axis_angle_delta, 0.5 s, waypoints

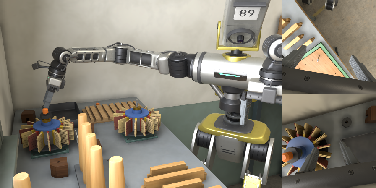R 366 -678 155, 29 -25 -92, -67 -74 -1, 55. L 369 164 247, 0 0 -100, 0 100 0, 110. Base. Camera 1170 228 585, -82 -47 -32, -49 87 0

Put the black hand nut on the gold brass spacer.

right position: 0.5 -10.8 -6.4; rotation: -0.66 -0.66 0.36 5.8; gripper: 5.6
left position: 0.0 0.0 0.0
base: 0.0 0.0 0.0
